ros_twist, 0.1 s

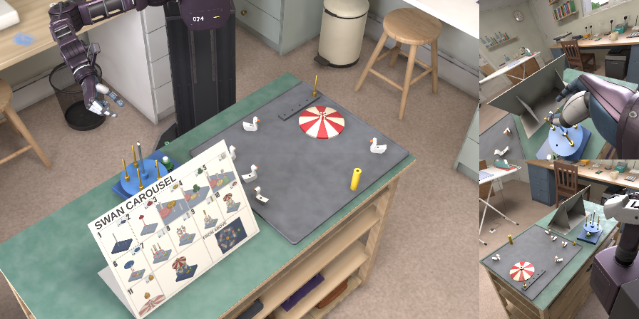R 595 -320 1092, 37 77 -51, 88 -46 -5, 17, tips 12 19 105, 13 59 106, 6 37 62, -8 34 55, -18 33 50. Base. Camera 1836 -214 2197, -66 13 -74, 18 98 0

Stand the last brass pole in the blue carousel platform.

twist: {linear: {x: 0.004, y: -0.004, z: 0.001}, angular: {x: 0.00, y: 0.00, z: 0.00}}
gripper: {position: 0.017}
thumb: {thumb_x: 0.000, thumb_y: 0.000, thumb_z: 0.000}
index: {index_x: 0.000, index_y: 0.000, index_z: 0.000}
middle: {middle_x: 0.000, middle_y: 0.000, middle_z: 0.000}
ring: {ring_x: 0.000, ring_y: 0.000, ring_z: 0.000}
little: {little_x: 0.000, little_y: 0.000, little_z: 0.000}
cmd_vel: {linear: {x: -0.025, y: -0.005}, angular: {z: 0.24}}
